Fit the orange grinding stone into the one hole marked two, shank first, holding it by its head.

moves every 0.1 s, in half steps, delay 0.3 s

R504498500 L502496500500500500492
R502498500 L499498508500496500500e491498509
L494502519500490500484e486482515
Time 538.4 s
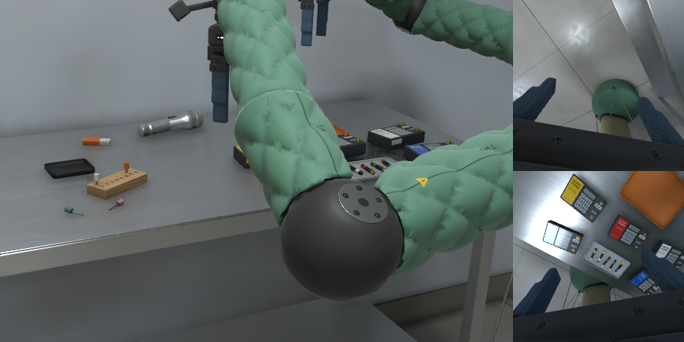C521 R528584659500600500530500595110e598580750 L492587531500600500530500595110e525586422

L484506535500482500500e480470520
Re494506497 L475508550500474500491e473462531
L465514565500470500500e463456545
L456518580500468502492e456444558
R504496500 L449522589500468502500e449452571
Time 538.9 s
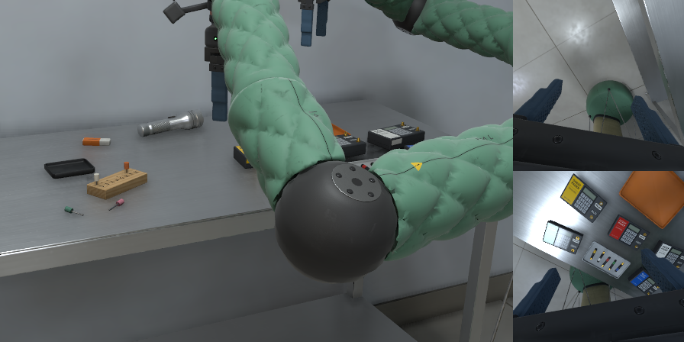C521 R528584659500600500530500595110e598580750 L490589536501600500520500598085e523582424

L449522591502468502492e443478583
L448524593502468502500e443498585
L448526593502468502492
L448528593500468500500
L451528589502468500492
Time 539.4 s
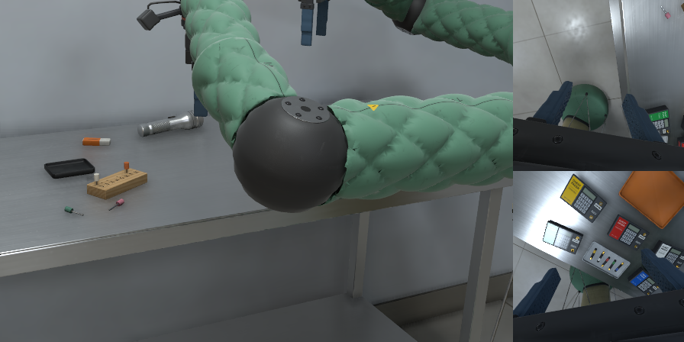C521 R528584659500600500530500595110e598580750 L477595558501600499491501600069e512570438

L449530589502468502500
L449530589502470502492
L449534591500468502500
R502498498 L451536588500468502491e466514599
L451540588502468502500e470516599
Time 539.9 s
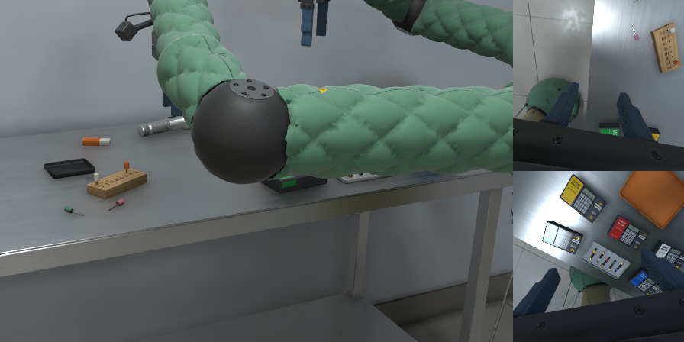C521 R528584659500600500530500595110e598580750 L464602579501600500465501594053e500572461

L451542586502468502500e474520600
L452546582502468502500e478524598
L454550580502470502500
L461558570502470500500
L468560555502468500497
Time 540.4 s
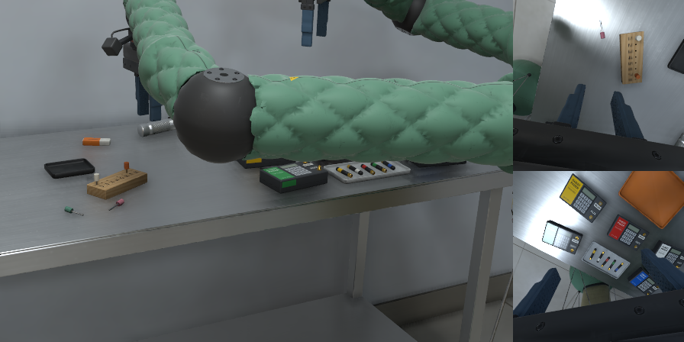C521 R528585659500600500530500595110e598580750 L449614605500600499437501578036e492574485

L478554536502472502500
L490544517502480502500
L498532504500488502500
L500518500500494500500
L500508500
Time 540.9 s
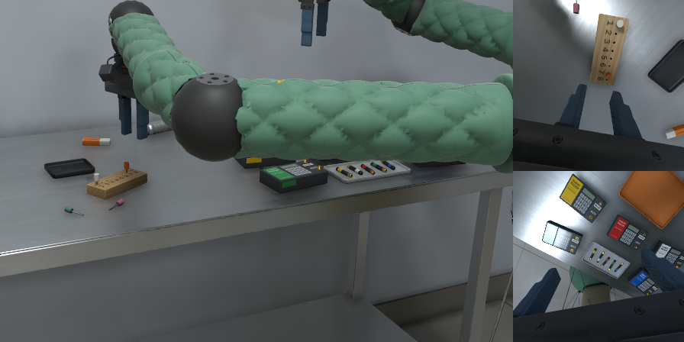C521 R528585659500600500530500595110e598580750 L440629621500600500419500558033e489580503

hold
hold
hold
hold
hold
L503496494
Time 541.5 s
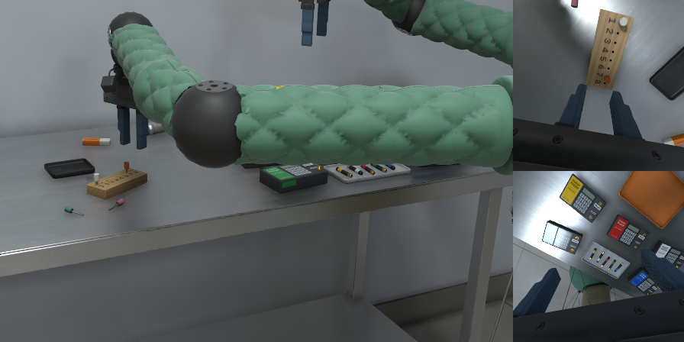C521 R528584659500600500530500595110e598580750 L440633621500600500416500555033e489583505

L505494494
hold
L502496496
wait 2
L494504499
L486514503500500500495
L484526502
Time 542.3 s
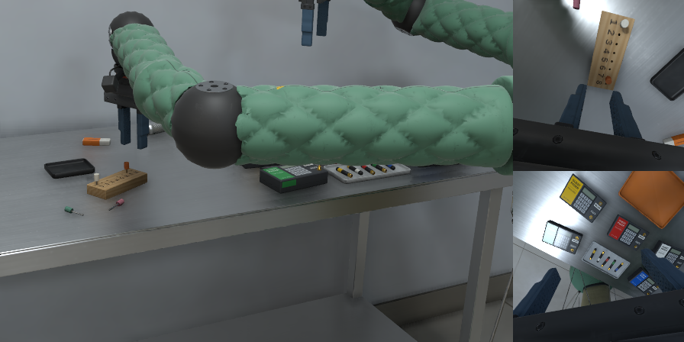C521 R528584659500600500530500595110e598580750 L440633621500600500416500555033e489583504

L488534503502498500500
L492536501
L496532498
L500524498
L502516498500500502497
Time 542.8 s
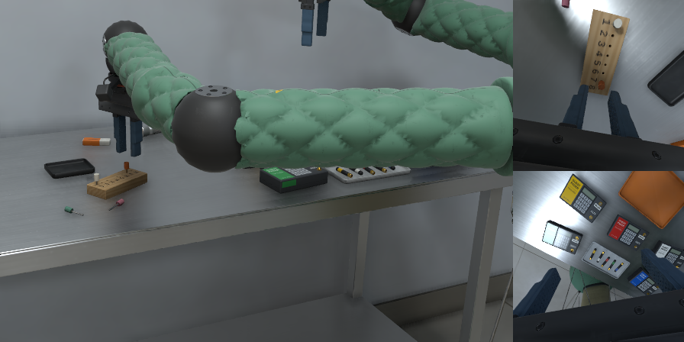C521 R528585659500600500530500595110e598580750 L437638622500600500416500554028e489586506

L502506498
hold
hold
L502498498500500500475
hold
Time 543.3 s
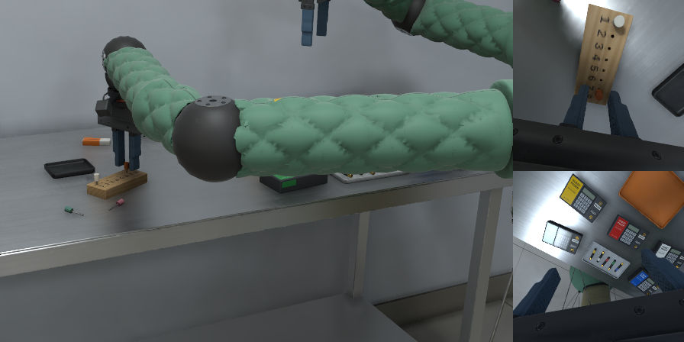C521 R528584659500600500530500595110e598580750 L436645622500600500416500554025e489589506

hold
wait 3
L502488496
L502478496
L500468498
L498464496
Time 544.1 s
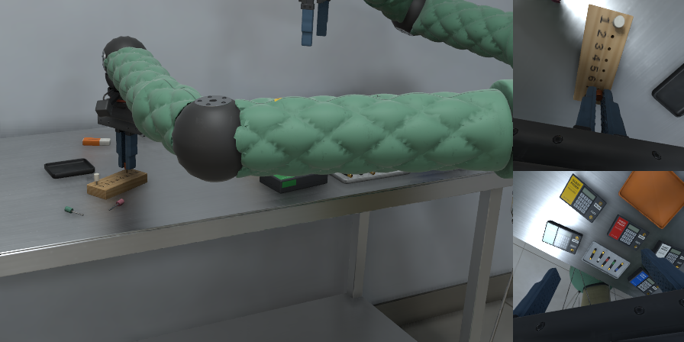C521 R528585659500600500530500595110e598580750 L436645622500600500416500554009e489589506

L490470481
L480480462
L471488449
L469494447
L471500451
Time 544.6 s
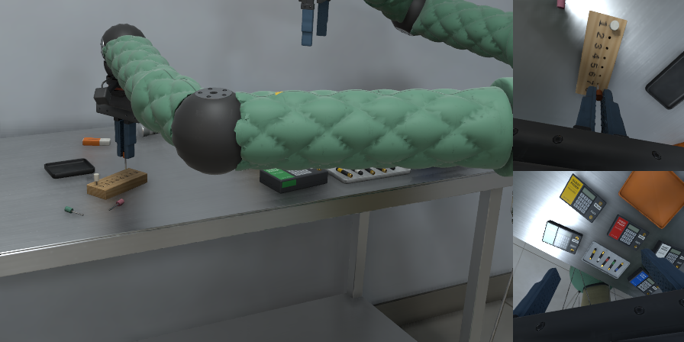C521 R528584659500600500530500595110e598580750 L435638621499600500416500554009e489585505

L478504460
L486508475
L495510487
hold
L502500498
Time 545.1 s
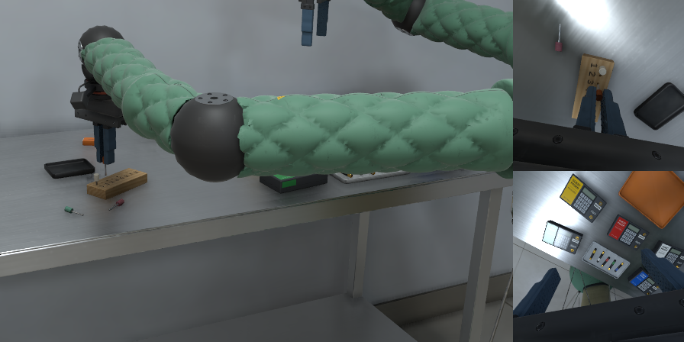C521 R528584659500600500530500595110e598580750 L428638608500600500416500554009e490585497

hold
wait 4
L502498500
hold
hold
L500496498
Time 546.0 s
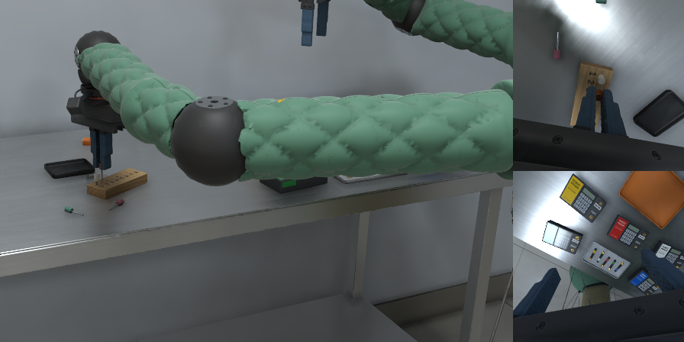C521 R528584659500600500530500595110e598580750 L427640607500600500416500554009e490586496

hold
L500498498
L500502496
L502502496
L502502496
L502502498
L500502498
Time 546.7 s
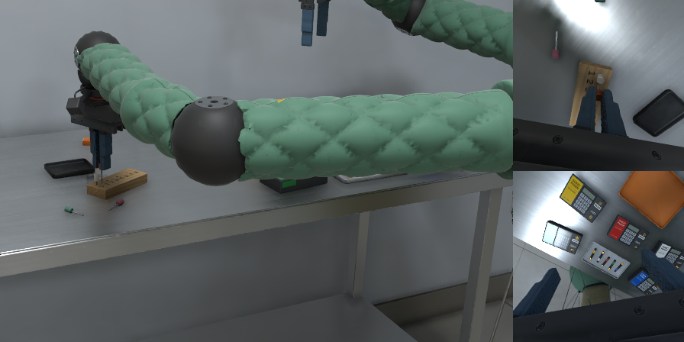C521 R528584659500600500530500595110e598580750 L427640607500600500416500554009e490586497

hold
L502500498
hold
hold
L502502498
